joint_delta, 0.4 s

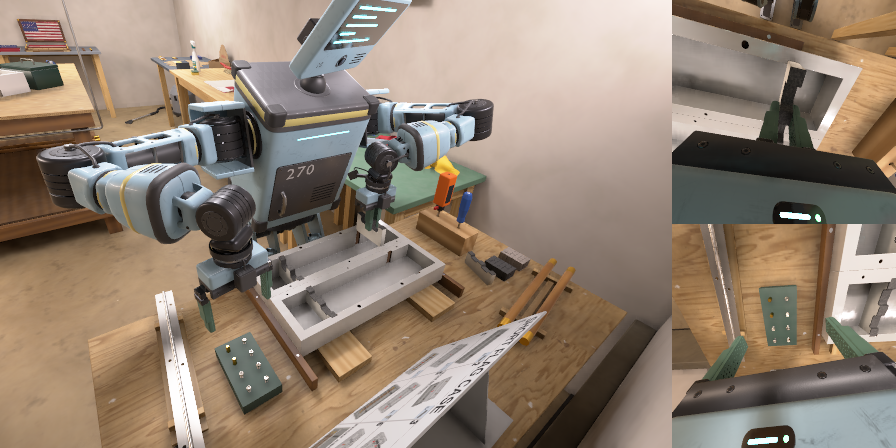R joints 121 71 -98 112 -87 90 -149, 436 -381 158, 1 0 -100, -17 99 0, 110. L joints 123 26 -106 133 91 -75 106, 301 76 118, 0 0 -100, -1 100 0, 14. Torso joints 456. Base. Camera 887 -519 643, -66 52 -54, 59 81 6

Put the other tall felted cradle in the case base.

R498500499499499498500500 L457488453488429525513486 T501 B500500500
